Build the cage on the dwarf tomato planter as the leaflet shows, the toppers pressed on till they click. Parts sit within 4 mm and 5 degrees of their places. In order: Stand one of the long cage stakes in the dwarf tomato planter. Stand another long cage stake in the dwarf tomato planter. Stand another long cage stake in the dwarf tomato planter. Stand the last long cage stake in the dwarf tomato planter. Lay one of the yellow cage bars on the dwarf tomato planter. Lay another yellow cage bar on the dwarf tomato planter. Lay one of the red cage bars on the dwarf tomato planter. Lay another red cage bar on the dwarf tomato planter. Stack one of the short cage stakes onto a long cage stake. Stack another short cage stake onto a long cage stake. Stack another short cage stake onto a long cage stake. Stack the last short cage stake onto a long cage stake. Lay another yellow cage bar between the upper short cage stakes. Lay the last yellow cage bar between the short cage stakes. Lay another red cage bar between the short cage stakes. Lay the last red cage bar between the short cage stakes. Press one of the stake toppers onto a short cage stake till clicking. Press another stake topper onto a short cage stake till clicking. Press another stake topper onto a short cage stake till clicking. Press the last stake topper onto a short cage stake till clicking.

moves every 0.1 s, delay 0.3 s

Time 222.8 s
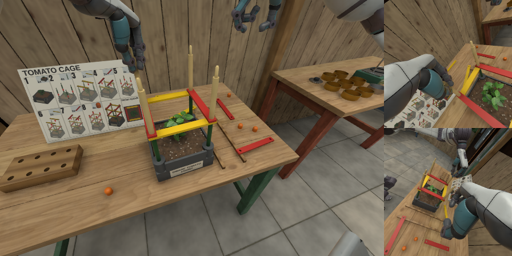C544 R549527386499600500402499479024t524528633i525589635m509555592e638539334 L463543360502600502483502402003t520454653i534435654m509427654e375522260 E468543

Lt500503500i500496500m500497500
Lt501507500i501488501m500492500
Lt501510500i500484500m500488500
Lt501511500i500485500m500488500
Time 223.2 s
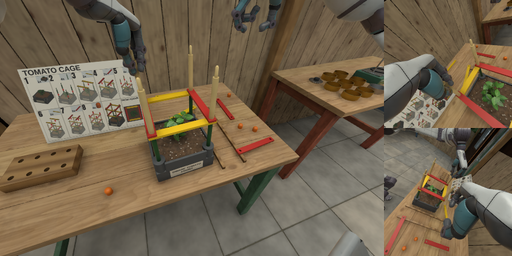C544 R549527386499600500402499479024t524528633i525589635m509555592e638539334 L463544361502600502483502402005t520455653i534434654m509425654e375523260 E468543

Lt501509500
Lm500498500
Lm500501500
Lm500502500
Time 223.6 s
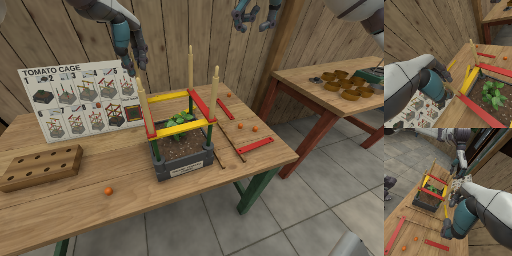C544 R549527386499600500402499479024t524528633i525589635m509555592e638539334 L462544361502600502483502402029t521465653i534418654m509413654e375523260 E468543

R495504505500502500500 L500492500m500503500
R488510512500507500500 L500480500e503486500
R479517520500512500500 L500466500e505479499
R472523527501515500500 L500456500e508475502
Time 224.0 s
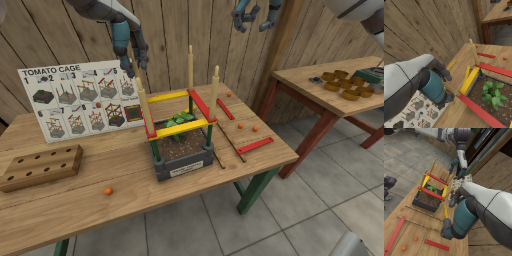C544 R549527386499600500402499479024t524528633i525589635m509555592e638539334 L463544361502600502483502402037t521470653i534414654m509412654e375523260 E468543

R468528531501517500500 L497456491e503478496
R467528532501518501500 L492462477m500500501e494482485
R467527531502519501500 L487475462e486489476
R466528529502518501500 L484486453500501500500e480497469
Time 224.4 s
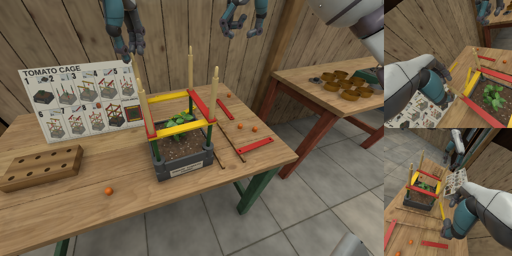C544 R543533393499600499400499491024t524528633i525589635m509555592e635541337 L462534361502600502483502402036t521470653i534414654m509414654e376515261 E468543

R467529530502518501500 L483495450499501500500e477501464
R467532531502518501500 L483500450498501500500e477503462
R469533530502517501500 L484503450498502500500
R470534529502517501500 L484505449
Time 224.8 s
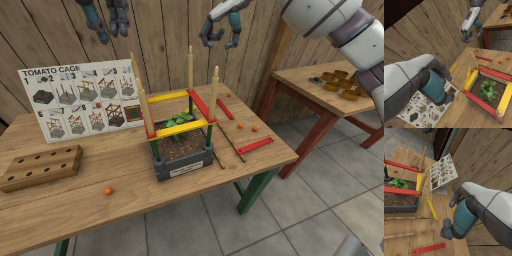C544 R527546408499600499402499521024t524528633i525589635m509555592e628544342 L458519346501600503482503402036t521470653i534414654m509414655e371510251 E468543

R469534529502517501500 L484508449
R469533529502517500500e479509511 L484509450499501500500
R470534528502516500500e477508512 L484512451e482510454
R470535528502516500500 L484514452498501500500e485510452
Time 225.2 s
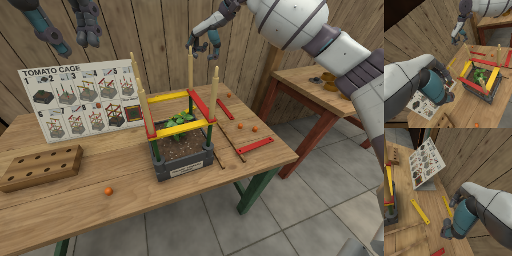C544 R514560421498600500411498545024t524528633i525589635m509555592e620548347 L451520324501600502480502402036t521470653i534414654m509414655e361513234 E468543

R471537527502516501500 L487513459498501500500
R471537527502516501500 L490511470
R472538527501516500500 L494507483498501500500
R472539527501515500500 L498503493
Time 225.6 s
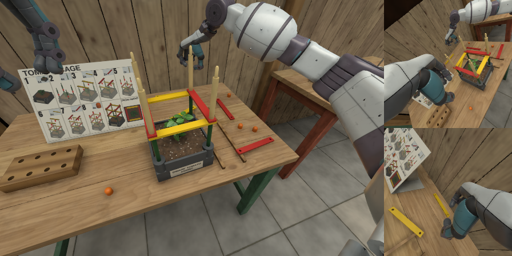C544 R501574434498600501424498566024t524528633i525589635m509555592e609552352 L444525303500600502479502402036t521470653i534414654m509414655e354518214 E468543

R472540527502515500500e466513509
R472540526502515500500e464512508 L500501501
R472537525502515500500e461513507 L500500500500500500500
R473537525502515500500e458514506 L500500500
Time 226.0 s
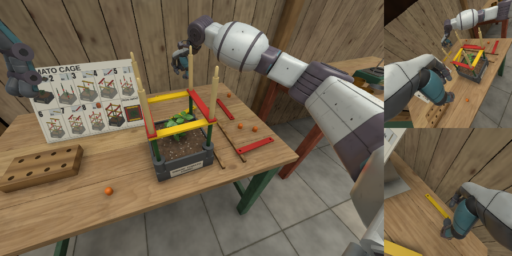C544 R489589445498600501441498581024t524528633i525589635m509555592e595559357 L441528294500600501478501402036t521470653i534414654m509414655e352520205 E468543

R477533522502513500500e463512504
R483525517502510500500e471509502
R490515510502506500500e483505501
hold
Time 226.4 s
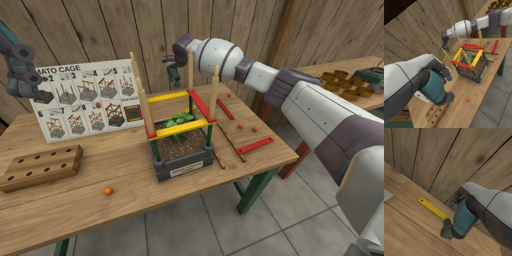C544 R477606457498600501461498592024t524528633i525589635m509555592e578564360 L441528294500600500478500402036t521470653i534414654m509414655e352520205 E468543

hold
hold
hold
hold
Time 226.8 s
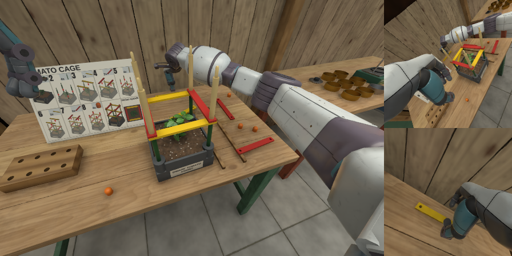C544 R472613461498600502470497595024t524528633i525589635m509555592e570566361 L441528294500600500478500402036t521470653i534414654m509414655e352520205 E468543

hold
R500511500
R500522500
R499528500
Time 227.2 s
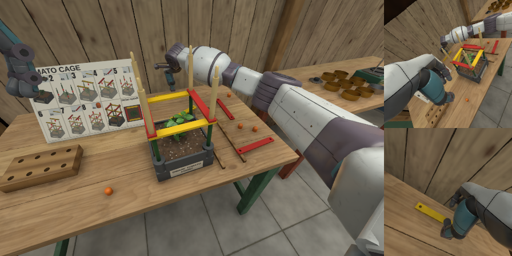C544 R472613461498600503470496595024t524528633i525589635m509555592e570566361 L441528294500600500478500402036t521470653i534414654m509414655e352520205 E468543

R500525501
R500519500
R500512500
R500505500
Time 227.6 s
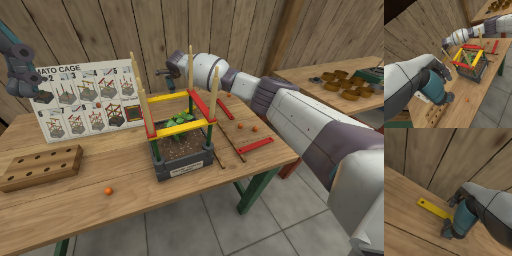C544 R472620461498600503470497595024t524528633i525589635m509555592e569570360 L441528294500600500478500402036t521470653i534414654m509414655e352520205 E468543

hold
R500503500
hold
hold
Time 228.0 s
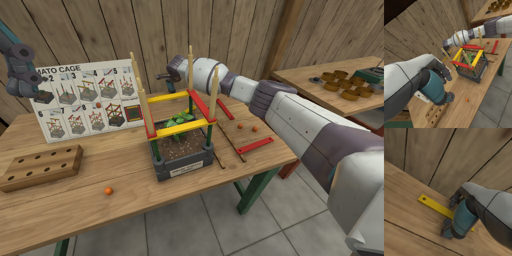C544 R472626462498600503470496595023t524528633i525589635m509555592e569572360 L441528294500600500478500402036t521470653i534414654m509414655e352520206 E468543

R500502500
Rt500501500i500498500
R500501500t500504500i501495500
hold
Rt500504500i501495500
Ri500495500
Rt500502500i500495500
Rt500502500i500495500
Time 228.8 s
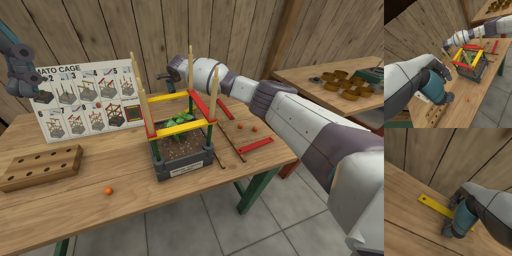C544 R472626462498600503470496595018t524531633i526584635m509555592e569572360 L441528294500600500478500402036t521470653i534414654m509414655e352520205 E468543

Rt500503500i501495500
Rt500504500i501495500
Rt500504500i501495500
Rt500501499i500499499
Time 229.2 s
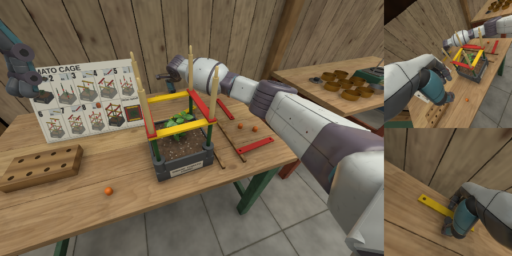C544 R472626462498600503470496595012t524534633i526578635m509555592e569572360 L441528294500600500478500402036t521470653i534414654m509414655e352520205 E468543

Rt500504498i500496498m500500497
Rt501508496i501492495m500499496
Rt501509497
Rt501510497i502490496m500500496
R500497500m500500496
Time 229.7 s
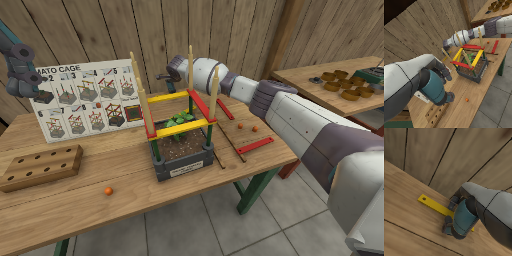C544 R472626462498600503470496595009t524536633i527576635m509555592e569572360 L441528294500600500478500402036t521470653i534414654m509414655e352520205 E468543

R500493500m500500496
R500485501m500500496
R500478500e501488503
R500476500t501510496m500500496
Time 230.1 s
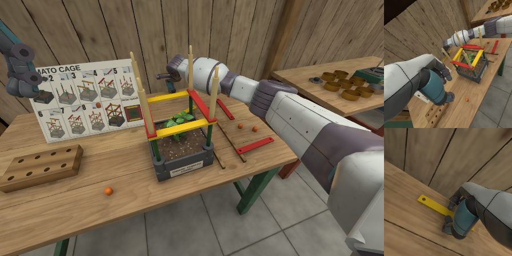C544 R472625462498600503470496595008t524536633i527575635m509554586e569572360 L441528294500600500478500402036t521470653i534414654m509414655e352520205 E468543

R500480500
R500489500
Rm500501498
hold
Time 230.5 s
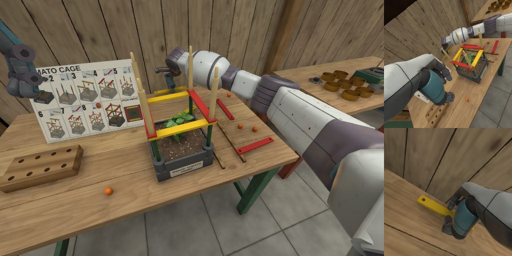C544 R472617462498600503470496595008t524536633i527575635m509554581e569568361 L441528294500600500478500402036t521470653i534414654m509414655e352520205 E468543

hold
hold
R501489493
R502476486
R503462479
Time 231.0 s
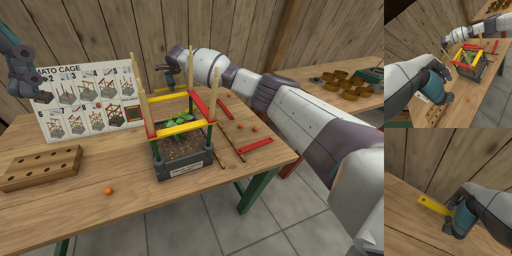C544 R472615462498600503470496595008t524536633i527575635m509555579e570567361 L441528294500600500478500402036t521470653i534414654m509414655e352520205 E468543

R503455474e518483501
R503451472e518480501
R503450471e515480501
R503451471e513482500
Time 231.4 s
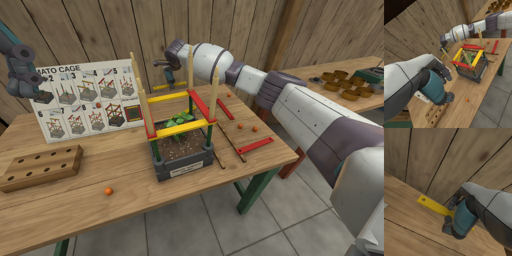C544 R473606456498600504470496595008t524536633i527575635m509555579e574565361 L441528294500600500478500402036t521470653i534414654m509414655e352520205 E468543

R504451471e511482500
R504452470e510482500
R504453469498499500500e509482500
R504455465e508482500
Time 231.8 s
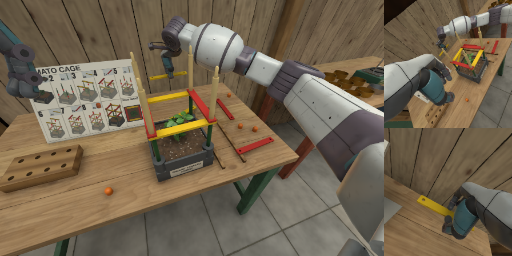C544 R474585444498600504470495595008t524536633i527575635m509555579e582557361 L441528294500600500478500402036t521470653i534414654m509414655e352520205 E468543

R505458461e509484499
R506463458e511486498
R505465456e510487498
R505467454498499500500e509488498
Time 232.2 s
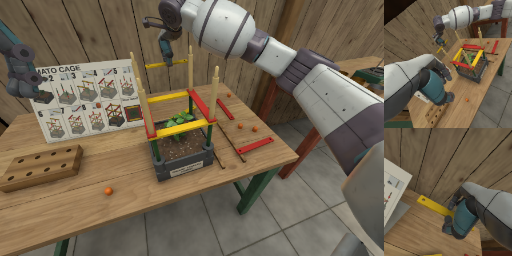C544 R476565430497600503469496595008t524536633i527575635m509555579e587550360 L441528294500600500478500402036t521470653i534414654m509414655e352520205 E468543

R506468453e508487498
R506469453
R505469453
R505469452499499500500
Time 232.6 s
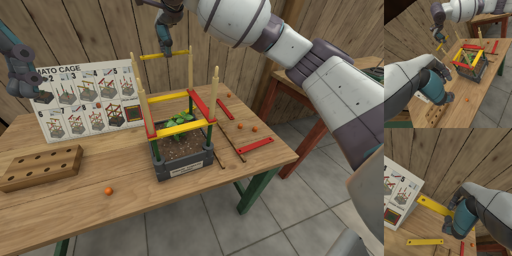C544 R478551411497600503468496595008t524536633i527575635m509555579e591544360 L441528294500600500478500402036t521470653i534414654m509414655e352521205 E468543

R505469452e500482500
R506469453e505467497
R506472456e510459494
R505487467498500500500e510472494
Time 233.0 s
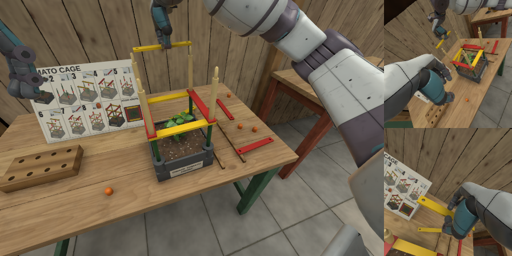C544 R481540393497600503468496595008t524536633i527575635m509555579e593540359 L441528294500600500478500402036t521470653i534414654m509414655e352521205 E468543

R503505480
R500510492
hold
hold
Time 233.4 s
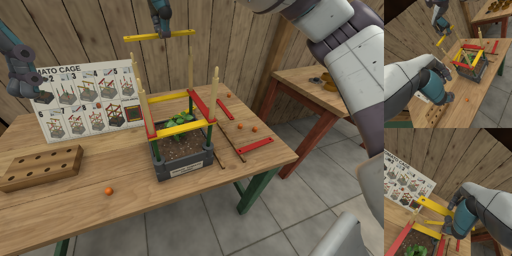C543 R483528373496600503468496594008t524536633i527575635m509555579e596527358 L441528294500600500478500402036t521470653i534414654m509414655e352521206 E468543

hold
hold
hold
hold
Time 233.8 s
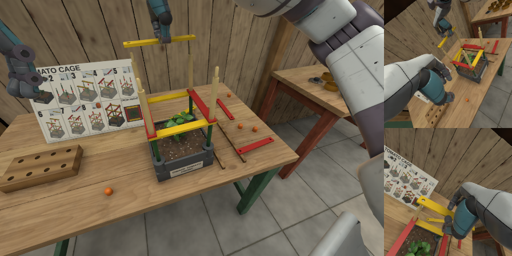C544 R483531370497600501467498594008t524536633i527575635m509555579e597527357 L441528294500600500478500402036t521470653i534414654m509414655e352520205 E468543

hold
hold
R500506500500499501500
R501511500499499502500
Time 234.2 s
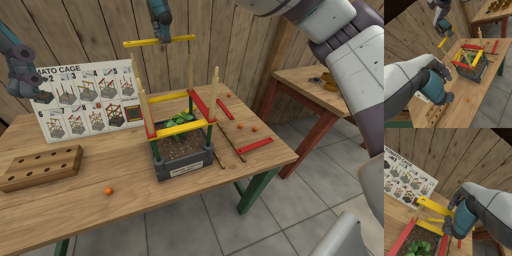C544 R483531370497600501467498594008t524536633i527575635m509555579e597527357 L441528294500600500478500402036t521470653i534414654m509414655e352520205 E468543

R501512501
R501508501
R500507500
R499507500
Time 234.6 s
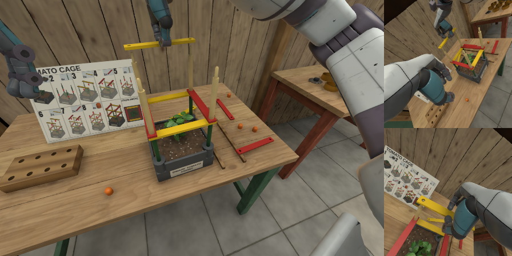C544 R483533370495600501466498594008t524536633i527575635m509555579e598529357 L441528294500600500478500402036t521470653i534414654m509414655e352521205 E468543

hold
hold
hold
hold
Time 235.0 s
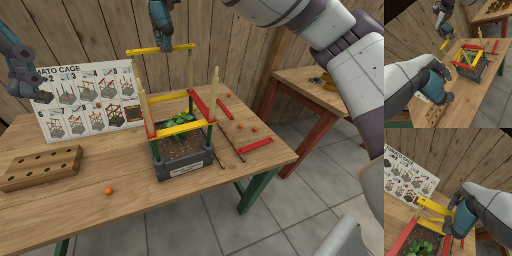C544 R483536370495600500467498594008t524536633i527575635m509555579e599531357 L441528294500600500478500402036t521470653i534414654m509414655e352521205 E468543

hold
R500506499
R500511500t502508497i501493497
R501511500t500503499i500497499
R501508500t500499500i500501500
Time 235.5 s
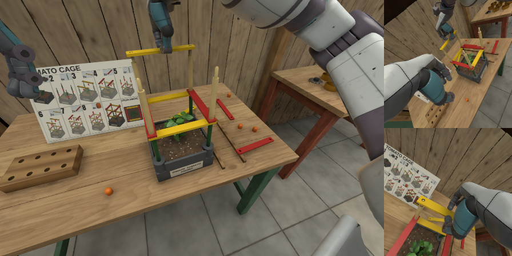C544 R483537370495600500467498594008t524536633i527575635m509555579e599531357 L441528294500600500478500402036t521470653i534414654m509414655e352521205 E468543

R500505500
Rt500499500i500501500
Rt500499500i500501500
Rt500496500i500503500
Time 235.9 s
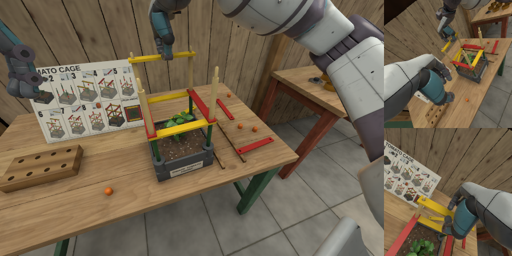C544 R484541370495600500467498594010t524536633i527576636m509555579e601533356 L441528294500600500478500402036t521470653i534414654m509414655e352521205 E468543

Rt500492500i499509499m500499504
Rt500491500i498512499m500499508
Rt500495500i499509500m500499511
Rt500499500i499504500
R500497500t500502500m499500506
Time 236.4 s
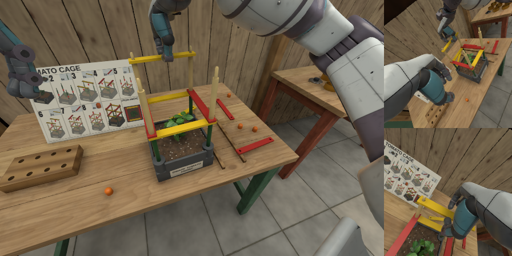C544 R483541370495600500467498594019t524529633i526583635m509554581e601533356 L441528294500600500478500402036t521470653i534414654m509414655e352521205 E468543

R500487501
R500476504499499502500
R503473515497496506500m500501501e510495496
R505478528495493510500e521501492
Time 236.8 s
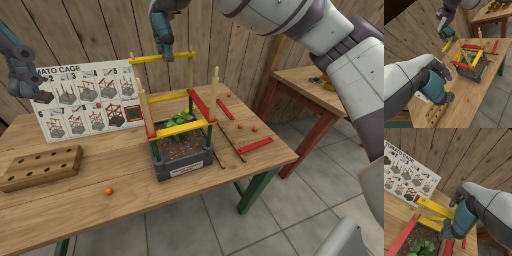C544 R483540370495600500467498594024t524527633i525589635m508554591e601533356 L441528294500600500478500402036t521470653i534414654m509414655e352521205 E468543

R508488536493491513500e524513491
R507498539492491515500e526518490
R507508540492491516500
R507514539492491516500
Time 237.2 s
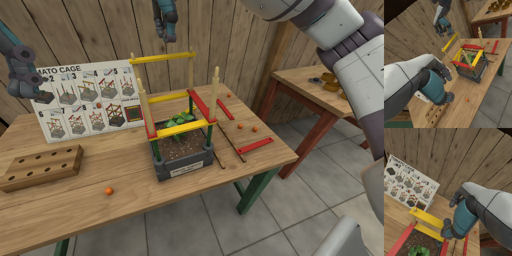C544 R484530378485599494460499592023t524528633i525589635m508555593e604532355 L441528294500600500478501402036t521470653i534414654m509414655e352521205 E468543

R507527536493492515500
R506538533494493514500
R505548528495494511500
R504553522495495509500e515522490
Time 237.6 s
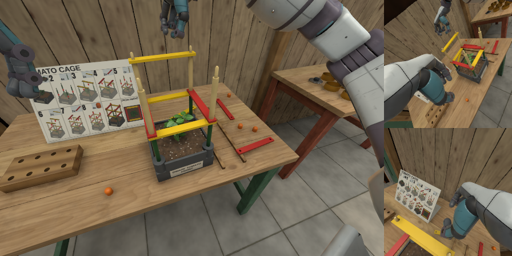C544 R486533394466592480448500585023t524528633i525589635m508555593e613539351 L441528294500600500478500402036t521470653i534414654m509414655e352520205 E468543

R502555515496497507500e514519490
R502553511498498505500e513518490
R502552506499499503500e511516491
R501552503499499502500e508515493
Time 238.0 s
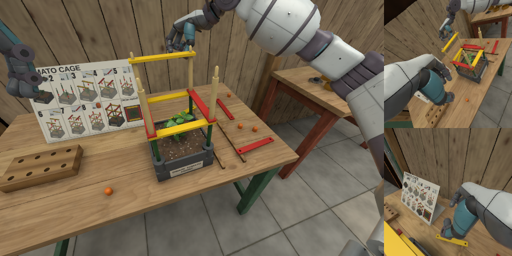C544 R488553404455584469440498580023t524528633i525589635m508555593e620549347 L441528294500600500478500402036t521470653i534414654m509414655e352520205 E468543

R500552501e506514494
R500551500e507513493
R500549499
R500550499
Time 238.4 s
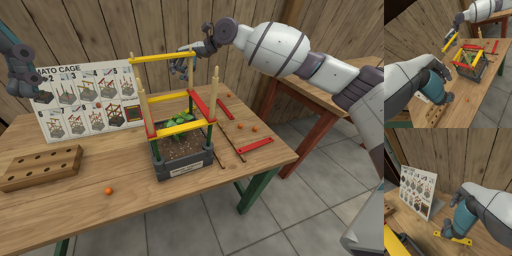C544 R488575407453582467439497579023t524528633i525589635m508555593e623556344 L441528294500600500478500402036t521470653i534414654m509414655e352520205 E468543

R500550499
R500548499
R500540500e501509497
R501530500
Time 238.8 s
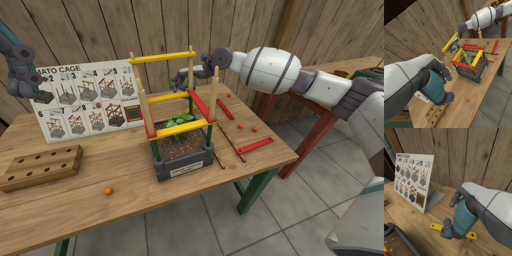C544 R488596407453582467439497579023t524528633i525589635m508555593e625562342 L441528294500600500478500402036t521470653i534414654m509414655e352521205 E468543

R501515500
R500505499
hold
R500500500
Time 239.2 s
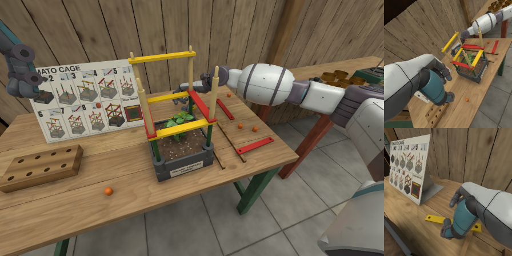C544 R488612407452581467439497579023t524528633i525589635m508555593e625567341 L441528294500600500478500402036t521470653i534414654m509414655e352520205 E468543

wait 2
R500509500
R499519500
R499525500
R500524500
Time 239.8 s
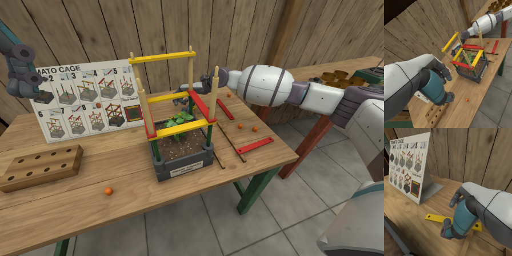C544 R488613407452582467439496579023t524528633i525589635m508555593e625568340 L441528294500600500478500402036t521470653i534414654m509414655e352520205 E468543

R500518500
R499512501501500501500
R496506504501500500500
R494502507501500498500
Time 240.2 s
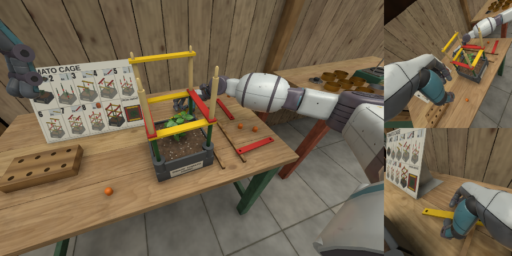C544 R488622407452582467439497579023t524528633i525589635m508555593e624571340 L441528294500600500478500402036t521470653i534414654m509414655e352520205 E468543

R492500510503500496500
R491500511504500495500
R491500510506501492500e487494510
R491499511509501489500
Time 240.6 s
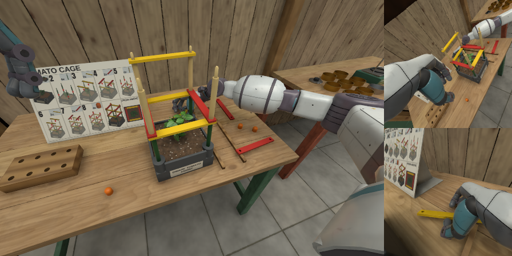C544 R486625409454583468439496579023t524528633i525589635m508555593e622573341 L441528294500600500478500402036t521470653i534414654m509414655e352520205 E468543

R490498511510501488500
R490499511510501487500
R491500511511500487500
R490499511511500487500
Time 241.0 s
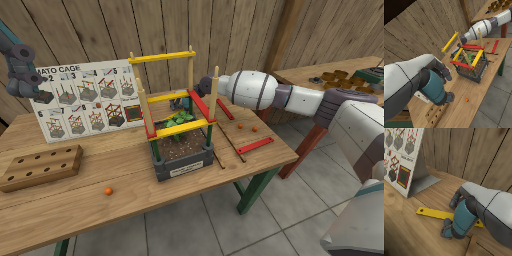C544 R483625414462589476439496579023t524528633i525589635m508555593e616571345 L441528294500600500478500402036t521470653i534414654m509414655e352520205 E468543

R490499511510501487500
R490500510510501487500
R492499509509500489500
R495500505507500492500
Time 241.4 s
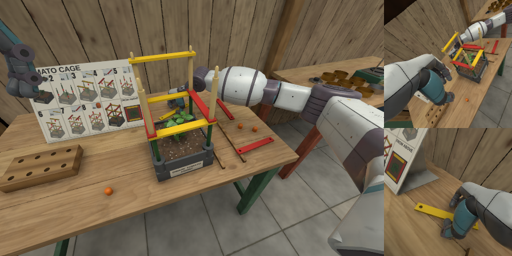C544 R479625420482598491439496579023t524528633i525589635m508555593e608571349 L441528294500600500478500402036t521470653i534414654m509414655e352520205 E468543

R499498500504500495500
R503498497e501495501
R503498497
hold
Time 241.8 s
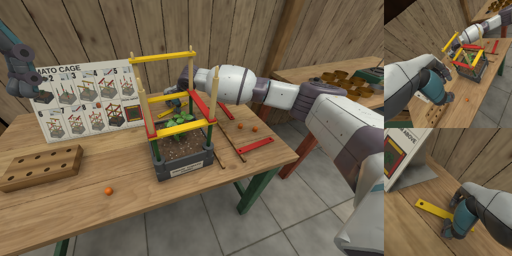C544 R477625423496600502439496579023t524528633i525589635m508555593e600570353 L441528294500600500478500402036t521470653i534414654m509414655e352520205 E468543

hold
hold
hold
hold
R501503500500496500500
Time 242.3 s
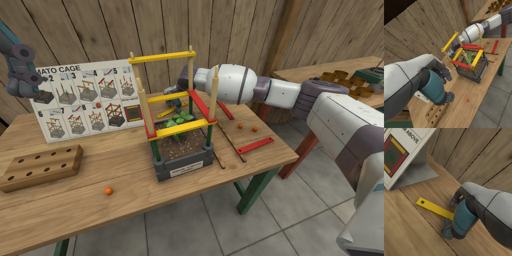C544 R478624422497600503439496579023t524528633i525589635m508555593e601569353 L441528294500600500478500402036t521470653i534414654m509414655e352520205 E468543

R502506499500493500500
R502505499500494500500
R500502500 L500500500
hold
hold
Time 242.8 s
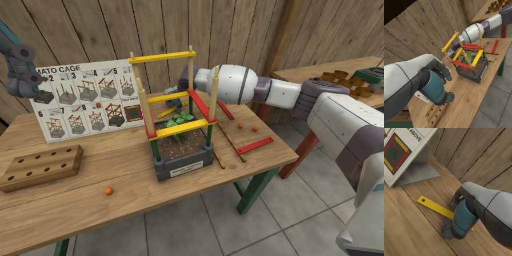C544 R478626422497600503435496576023t524528633i525589635m508555593e601569353 L441528294500600500478500402036t521470653i534414654m509414655e352520205 E468543

R500501500
Rt500501500i500499500
Rt500505500i501495500
hold
Ri501495500
Ri500496500
